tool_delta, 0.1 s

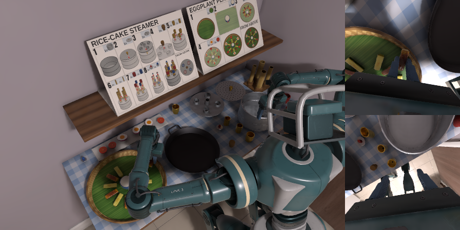R 454 903 829, 0 100 0, 95 0 32, 76. L -93 1034 658, 1 100 1, 98 -1 -21, 19. Base. Camera 1090, 0 74 67, 100 0 0

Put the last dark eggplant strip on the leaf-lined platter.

R500500500 L482451499501500483497 B500500500
